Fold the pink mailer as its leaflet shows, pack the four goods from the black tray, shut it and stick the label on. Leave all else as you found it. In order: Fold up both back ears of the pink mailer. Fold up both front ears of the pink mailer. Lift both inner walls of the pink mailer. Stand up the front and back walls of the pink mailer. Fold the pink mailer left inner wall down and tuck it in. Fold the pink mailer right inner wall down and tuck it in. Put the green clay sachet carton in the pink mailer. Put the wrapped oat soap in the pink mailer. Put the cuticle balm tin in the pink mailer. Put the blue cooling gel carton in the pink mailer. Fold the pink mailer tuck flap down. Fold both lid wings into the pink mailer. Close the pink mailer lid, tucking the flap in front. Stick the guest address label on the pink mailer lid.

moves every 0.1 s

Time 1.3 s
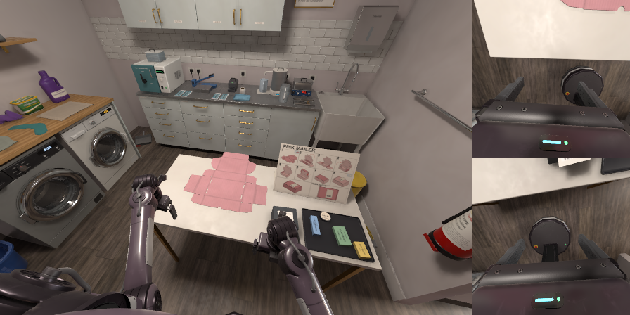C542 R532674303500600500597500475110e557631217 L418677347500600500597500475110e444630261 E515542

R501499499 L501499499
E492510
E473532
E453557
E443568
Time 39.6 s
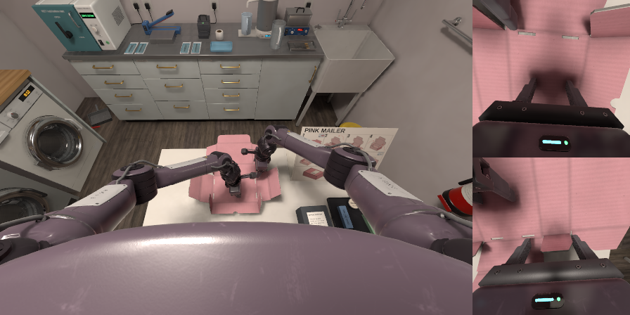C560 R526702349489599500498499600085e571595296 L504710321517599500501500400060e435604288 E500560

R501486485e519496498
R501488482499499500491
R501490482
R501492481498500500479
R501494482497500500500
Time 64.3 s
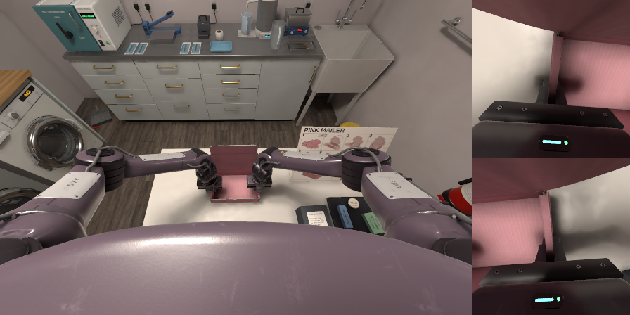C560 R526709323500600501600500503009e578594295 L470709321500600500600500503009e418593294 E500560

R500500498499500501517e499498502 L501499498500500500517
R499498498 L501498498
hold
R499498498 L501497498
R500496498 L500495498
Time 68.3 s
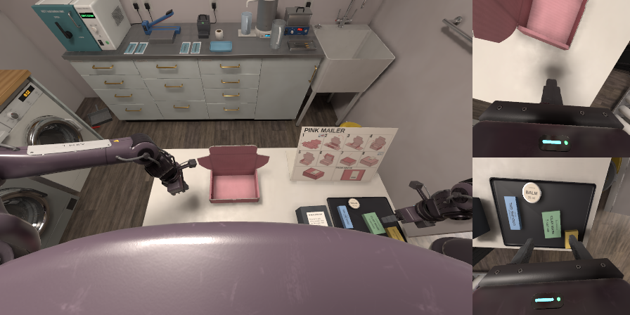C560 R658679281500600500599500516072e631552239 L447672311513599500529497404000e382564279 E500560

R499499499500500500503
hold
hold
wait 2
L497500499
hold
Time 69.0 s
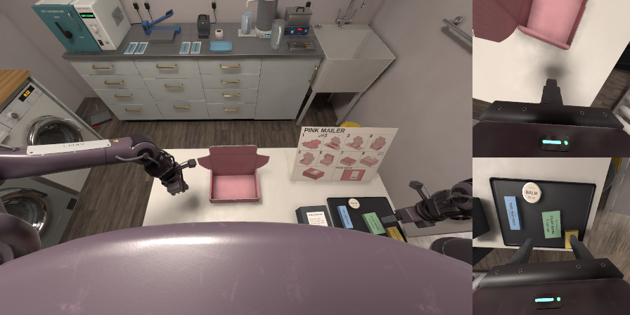C560 R658679281500600500599500516075e631552239 L447672311513599500529497404000e382564279 E500560

hold
hold
R499501499 L499502499
R499508499e500511501 L499509499e501508502
R499517499e500520501 L499517499e501517501
R499521500e500523502 L500521499e501522501
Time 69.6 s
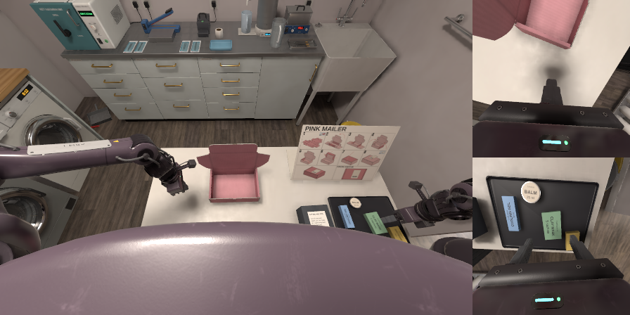C560 R658679281500600500599500516075e631554239 L447673311513599500529497404000e382565279 E500560

R500522500e500523503 L500522499e501522501
R499520498e500522501 L499521499e501521501
R499513498e500518498 L499515499e500517500
R499505499 L499506499
R499500499
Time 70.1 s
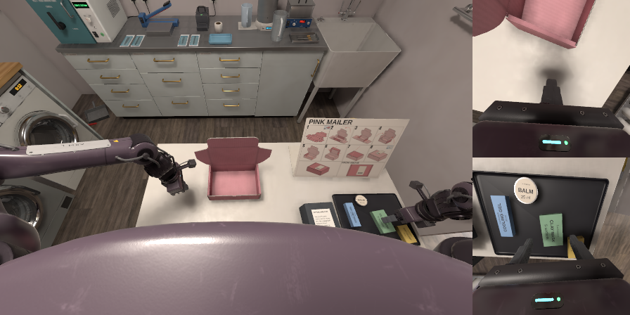C560 R658679281500600500599500516075e631552238 L447672310513599500529496404000e382563278 E500560

hold
hold
hold
R500512499
R500524499
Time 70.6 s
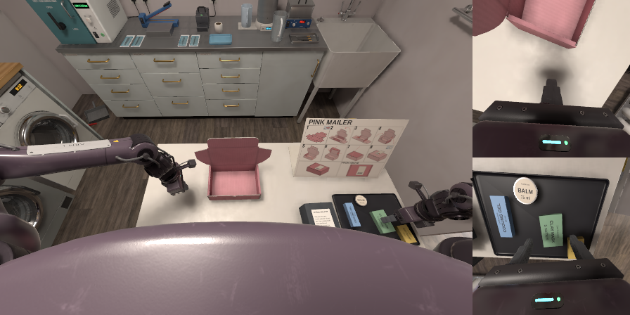C560 R658680281500600500599500515075e631554240 L447672311513599500529497404000e382564279 E500560

R500528499
R500526500
R500521499
R499514499
R499507498
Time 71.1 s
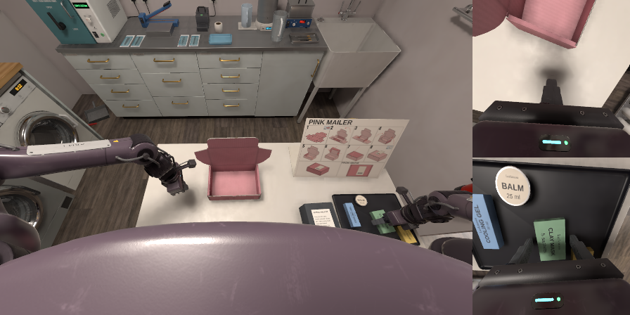C560 R658695281500600500599500516075e629562249 L447672310513599500529497404000e382564278 E500560

hold
hold
R499498500500499500478
hold
hold
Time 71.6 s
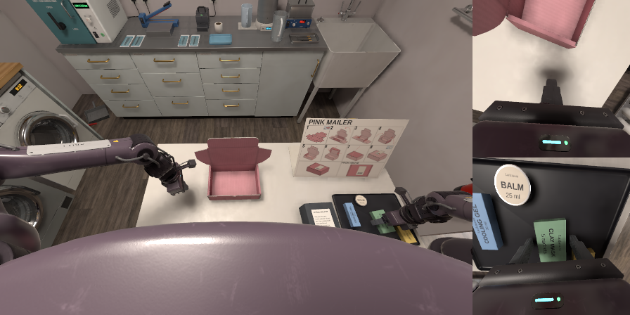C560 R658695281500600500599500516075e629562249 L447672310513599500529497404000e382564279 E500560

hold
hold
hold
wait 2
R499488499
R499475499
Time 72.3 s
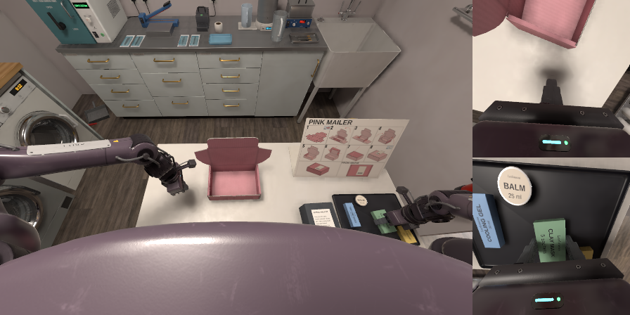C560 R658692281500600500599500516055e629561248 L447672310513599500529496404000e382564278 E500560

R500463499
R497455499
R487455502500501500500
R476461505
R463477509
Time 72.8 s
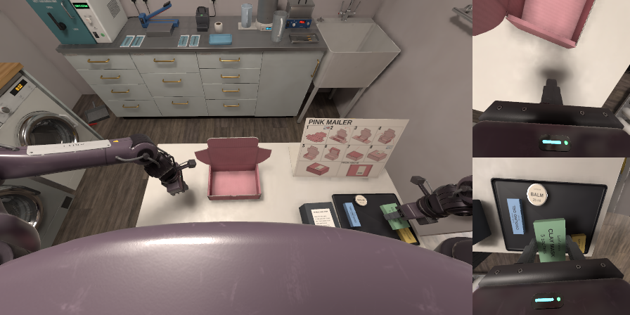C560 R651670283500600500599500515055e631549234 L447672311513599500529497404000e382564279 E500560

R453492512500501500500
R449499513
R449500512500501500500
R448500511500501501500
R448500511500501501500
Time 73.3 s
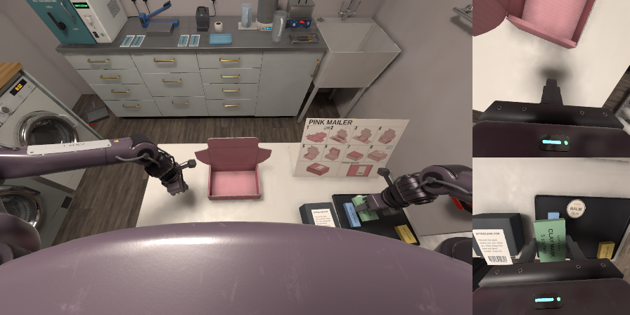C560 R626670289500600500599500514055e631549234 L447673311513599500529496404000e382564279 E500560

R449499511500501500500
R449499512500501500500
R449500512500501500500
R449500512500501500500
R449499512500501501500e495514532
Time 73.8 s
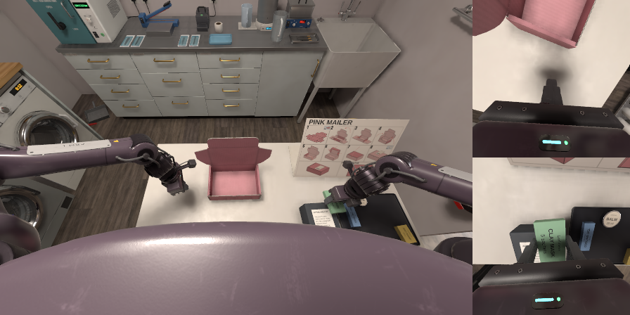C560 R598670296500600500599500512055e631556246 L447672310513599500529497404000e383564279 E500560

R449499512500501501500e492514536
R449499512500501500500e489517538
R449500511500501500500e485518540
R449499511500501500500e482515542
R450499512500501500500
